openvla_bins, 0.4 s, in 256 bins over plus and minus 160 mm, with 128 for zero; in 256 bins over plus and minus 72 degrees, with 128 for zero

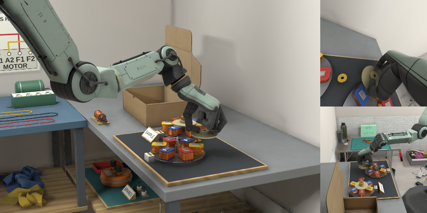R 137 85 1571, 1 97 25, 97 5 -22, 13, tips 23 33 129, 23 78 130, 8 53 77, -14 50 68. Camera 550, 0 -97 -25

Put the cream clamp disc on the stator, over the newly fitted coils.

76 119 105 128 128 128 0 128 128 128 128 128 128 128 129 127 128 129 127
